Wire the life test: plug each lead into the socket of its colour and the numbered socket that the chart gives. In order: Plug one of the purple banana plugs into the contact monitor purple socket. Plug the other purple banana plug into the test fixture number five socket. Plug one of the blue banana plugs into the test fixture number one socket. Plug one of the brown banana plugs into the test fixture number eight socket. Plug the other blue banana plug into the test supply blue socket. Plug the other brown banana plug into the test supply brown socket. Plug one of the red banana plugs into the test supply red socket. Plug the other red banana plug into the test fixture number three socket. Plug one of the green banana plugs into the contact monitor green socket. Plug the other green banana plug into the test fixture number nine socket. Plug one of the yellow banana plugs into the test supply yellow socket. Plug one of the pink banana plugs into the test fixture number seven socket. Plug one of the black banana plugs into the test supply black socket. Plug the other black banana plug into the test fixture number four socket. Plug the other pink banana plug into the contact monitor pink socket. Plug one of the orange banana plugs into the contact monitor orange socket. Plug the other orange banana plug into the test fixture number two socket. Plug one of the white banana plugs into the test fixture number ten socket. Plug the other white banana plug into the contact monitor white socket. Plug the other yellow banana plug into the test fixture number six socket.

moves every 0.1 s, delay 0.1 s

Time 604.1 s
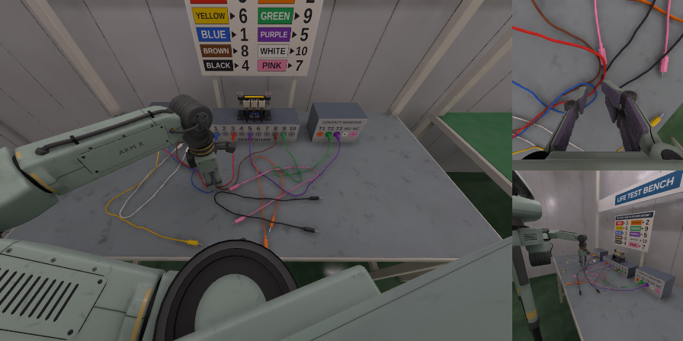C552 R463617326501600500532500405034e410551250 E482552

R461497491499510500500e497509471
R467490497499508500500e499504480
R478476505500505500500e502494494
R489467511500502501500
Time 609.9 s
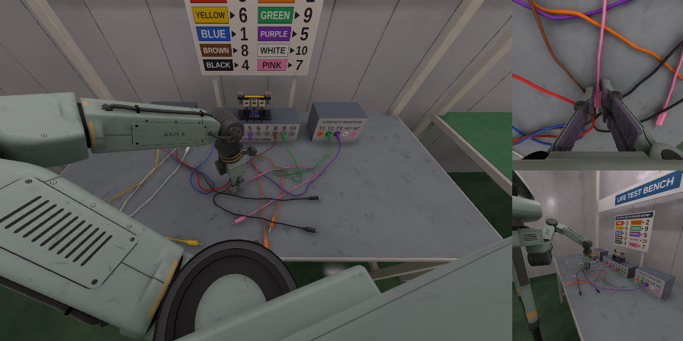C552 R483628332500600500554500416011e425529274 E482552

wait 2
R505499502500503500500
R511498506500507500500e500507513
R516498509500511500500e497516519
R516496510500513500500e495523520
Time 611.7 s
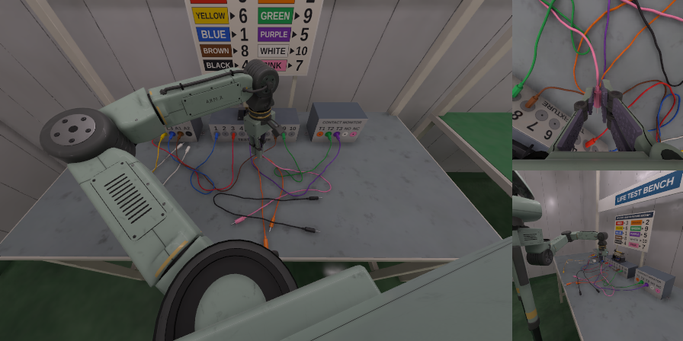C552 R506610359500600500420499440011e433554306 E482552

R518501529500545500500e521507523
R515505531501539500500e521510522
R511513531501528500500e518513519
R506518530501517500500e515512515
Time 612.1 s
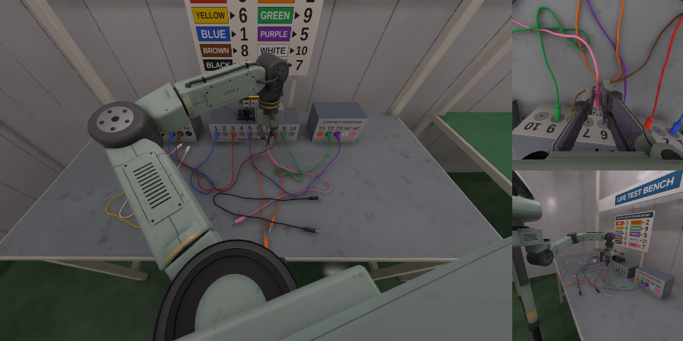C552 R511611371499600500401499489011e440557314 E482552

R503517523501508499500
R501513516
R500508509
hold
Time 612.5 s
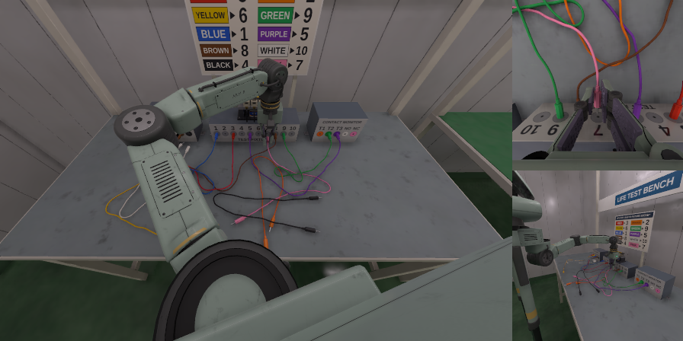C552 R513618380500600500400500500011e445562319 E482552

hold
hold
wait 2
R499499502
R499499504500499501500
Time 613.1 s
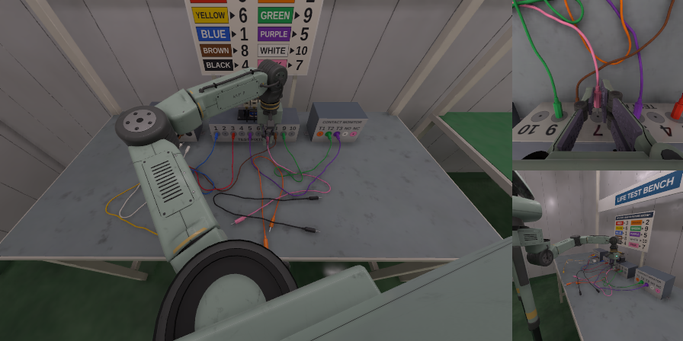C552 R513618380500600500400500499011e445562319 E482552

R500499505
R500500506
R500500506
R500500506
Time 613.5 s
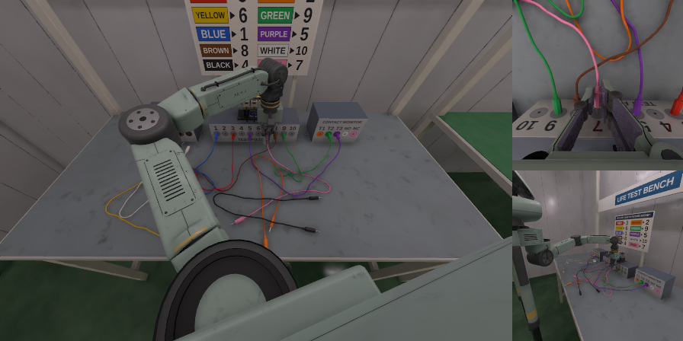C552 R512618382499600500400499499011e447562321 E482552

R500500506
R500500507
R500500508
R500500508
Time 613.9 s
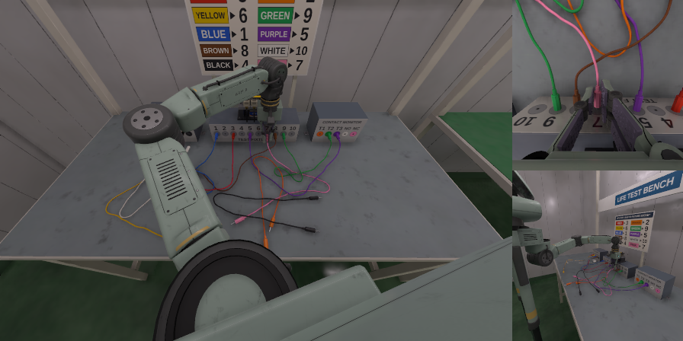C552 R512618384499600500400499499011e448562321 E482552

R500500509
R500500511
R500501513
R500501513
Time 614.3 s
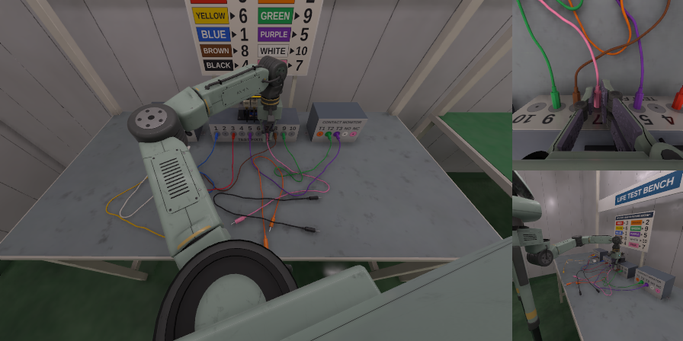C552 R512618386499600498400499499011e450563323 E482552

R500500513503500499500
R500501500500500500500
hold
hold
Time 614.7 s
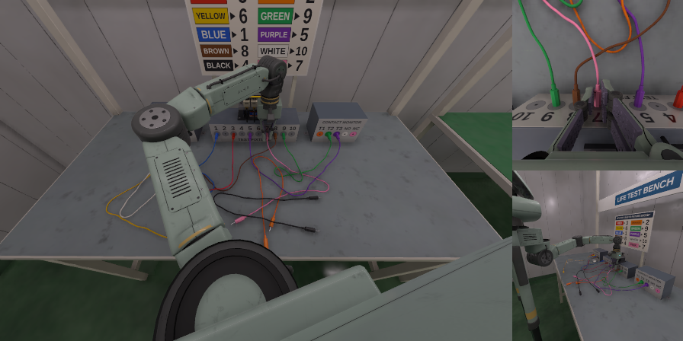C552 R512618386499600497400499498011e450563323 E482552

R500501501
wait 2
R500501500
R500501499
hold
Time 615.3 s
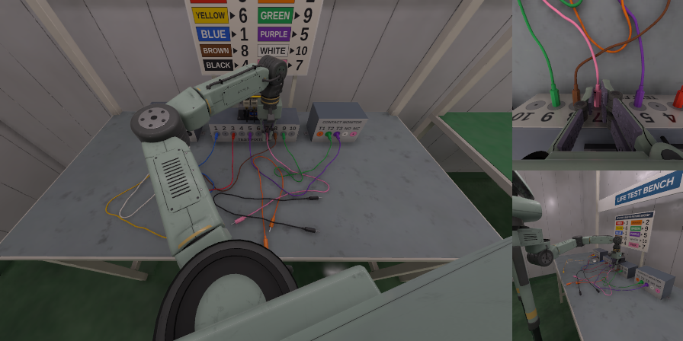C552 R512618386499600497400499498011e450563323 E482552

hold
R500501499500500499512
R500501500
hold
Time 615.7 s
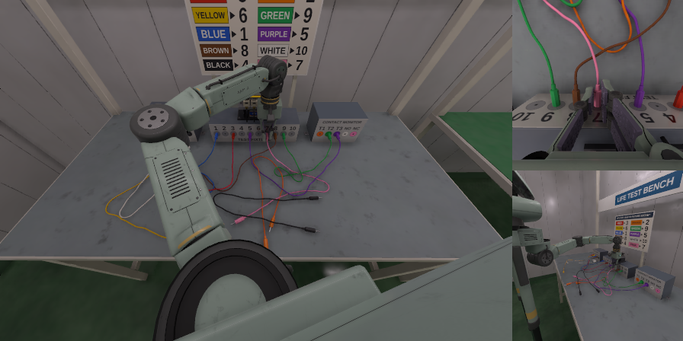C552 R512618386499600498400499498013e450563323 E482552

hold
hold
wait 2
R500494496
R501486490501501500513
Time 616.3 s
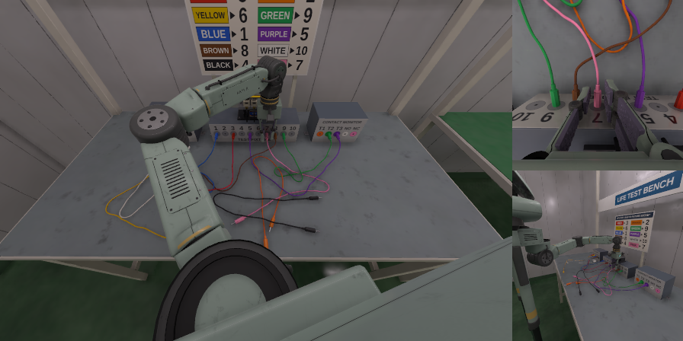C552 R512618386500600498400500498023e450564323 E482552

R503477480502504500500e491485491
R506474471502510500500e488483488
R514482464501520500500e490491491
R520493460500528500500e495498496
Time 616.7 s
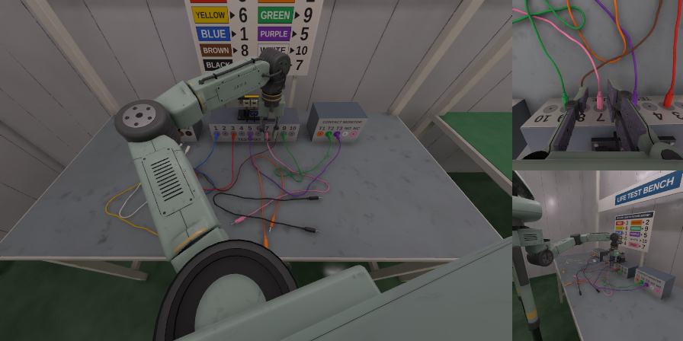C552 R514610378500600500400500506036e446558319 E482552

R524499459499533500500e497504499
R524500458499534500500e500504501
R525501457499536500500e501504502
R525502458499535500500e504503504
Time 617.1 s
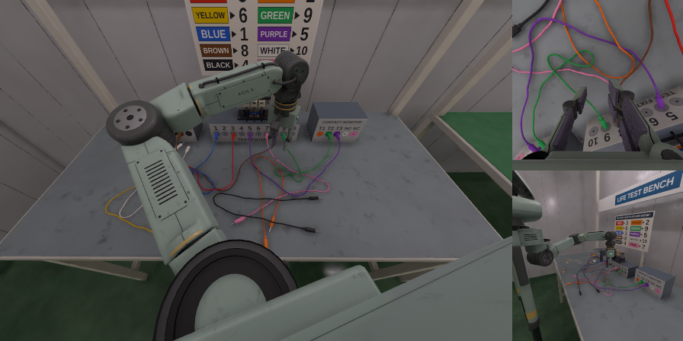C552 R523608360500600501413499549036e444559318 E482552

R525501458499535500500
R525502458499534500500
R526504456499534500500
R526508456499532500500e516505511
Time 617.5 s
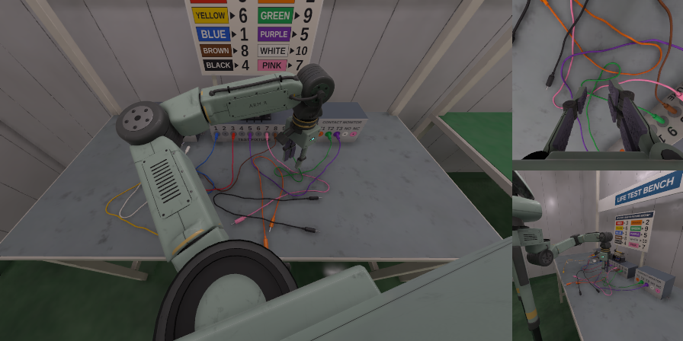C552 R534609342500600501449499586036e447561321 E482552

R525513458499527499500
R522516462499521499500
R516515472499514500500
R510510483500507500500
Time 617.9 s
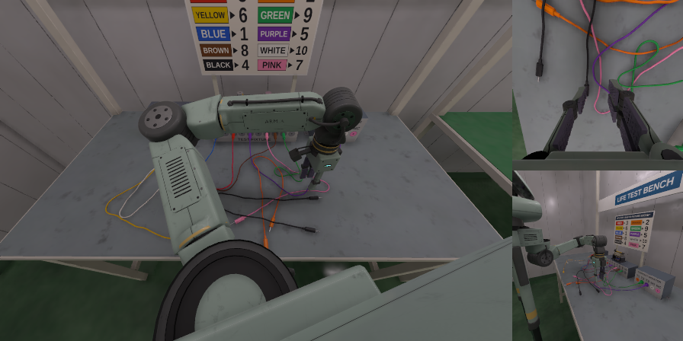C552 R545613324500600500488500599036e455564326 E482552

R505505492
hold
R500500500499500500500
hold
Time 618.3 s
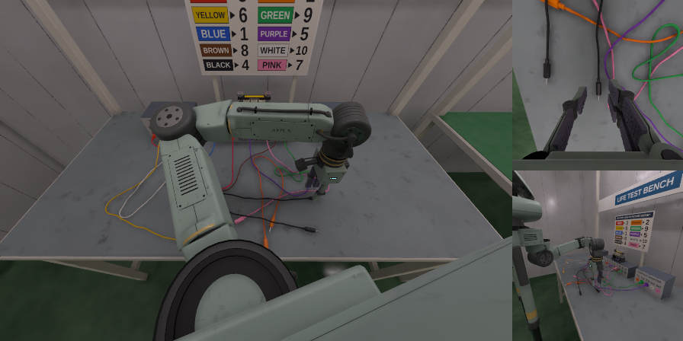C552 R547616320500600500494500600036e458565327 E482552

hold
R500505501500500500484
R500511501
R500519501500499500500
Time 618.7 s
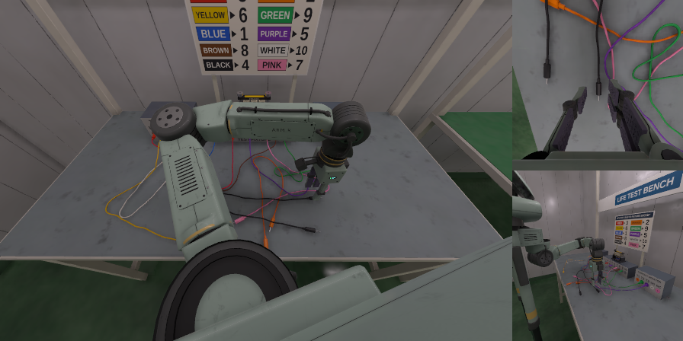C552 R547617320500600500494500600036e458565327 E482552

R501525501e499509501
R501521500
R500514500
hold
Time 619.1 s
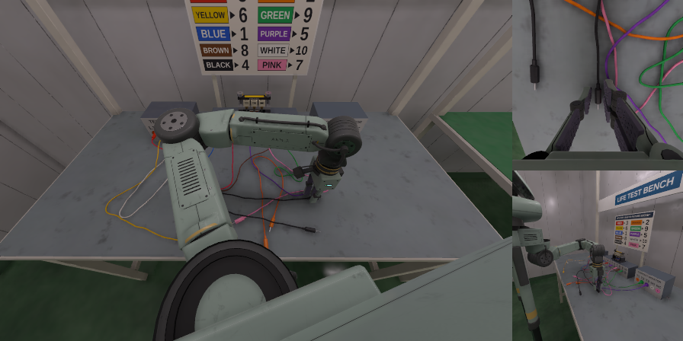C552 R548626320500600500493500600020e458569328 E482552

R500501500500499500480
R500500500
hold
hold
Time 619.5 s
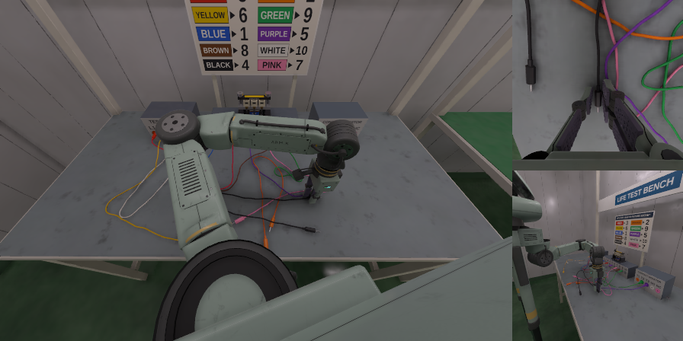C552 R548627320500600500493500600012e458570328 E482552

R500492500
R498482501
R492469503500497500500
R483461506500492500500e483481489
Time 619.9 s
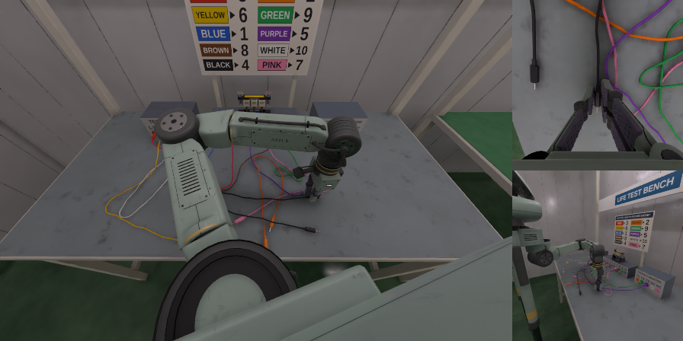C552 R547624320500600500493500600011e457568328 E482552

R467466511500486500500e467482479
R453478516500480500500
R445487519500476500500
R442491520500475501500
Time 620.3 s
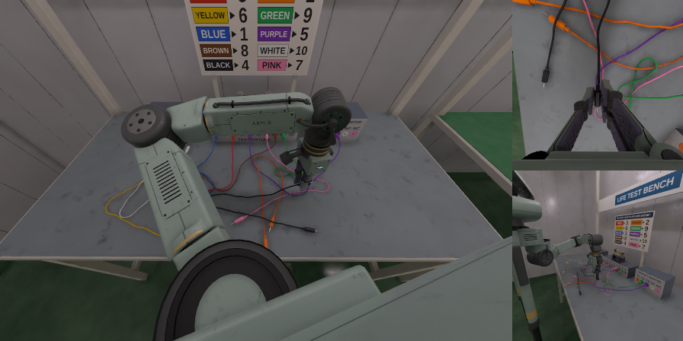C552 R534610325501600500473500596011e445563319 E482552

R441492520500475501500e458499459
R441492521500475501500e461483452
R441494521500475501500e467481452
R443495522500477501500e474491459
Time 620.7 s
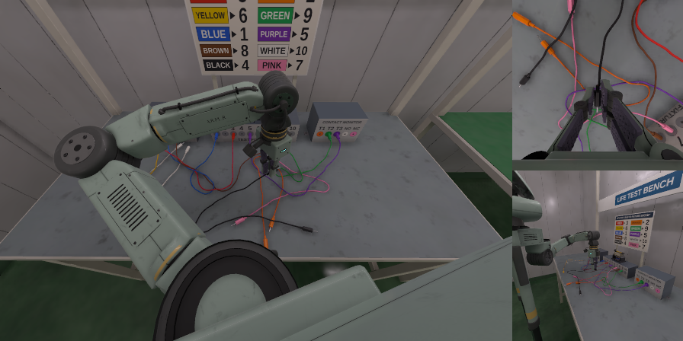C552 R509607333501600500440500580011e426561301 E482552

R442497524500478500500e479501465
R440500526500479500500e483505470
R442502527500481501500e487504476
R441503529501481501500e491505482
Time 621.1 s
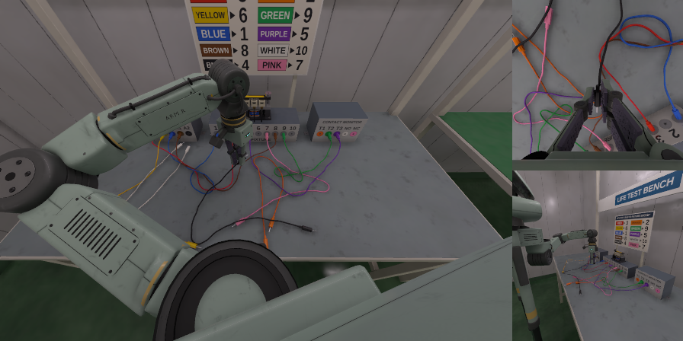C552 R481605345501600500415501553011e415560282 E482552

R442504529501482501500e493504486
R441505529501482501500e496502491
R442504529501482501500e498502496
R442505530501482501500e500503501
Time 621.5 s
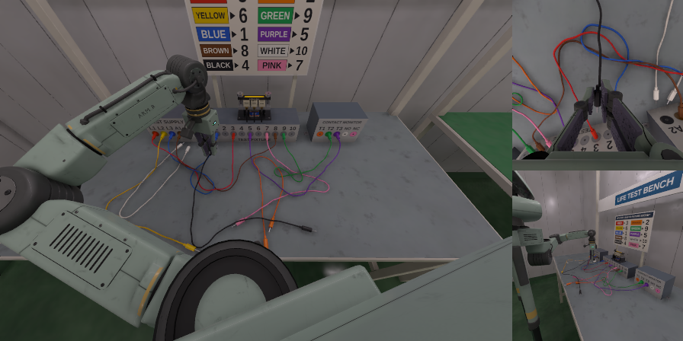C552 R459607355501600500405501531011e413562278 E482552

R446507531501484501500e502504507
R451509533501485501500e505504514
R466514532501489501500e507506519
R480518532501493501500e509508522
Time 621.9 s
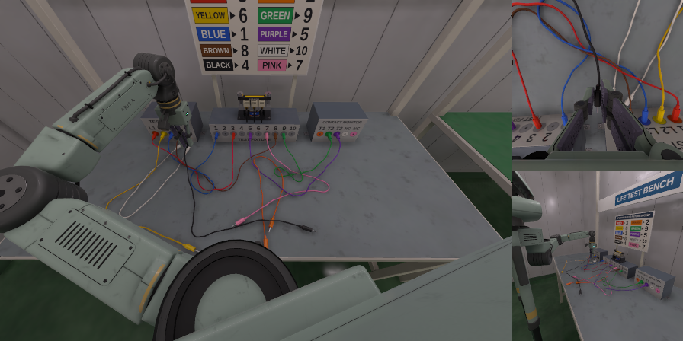C552 R435610368501600500400501507011e414563281 E482552

R492518526e509507521
R498514520
R501508511
R502502504500500500500
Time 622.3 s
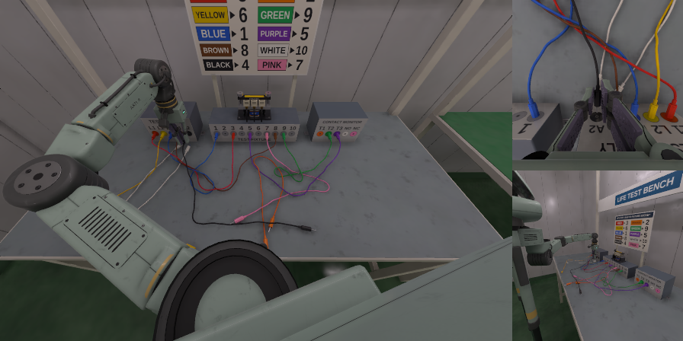C552 R429616378500600501400500500011e417566289 E482552

R501500501
hold
hold
hold
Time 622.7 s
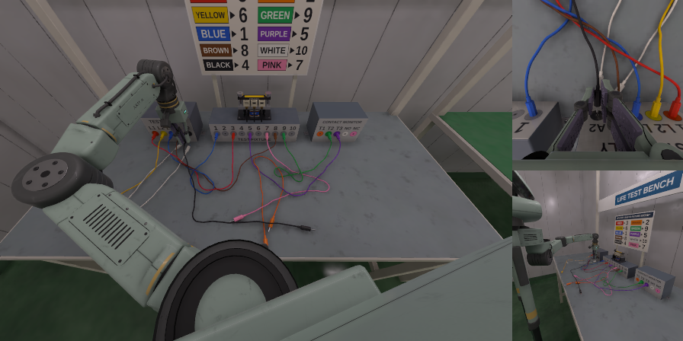C552 R429617380500600501400500500011e418567290 E482552

hold
hold
hold
R500500502500499500500
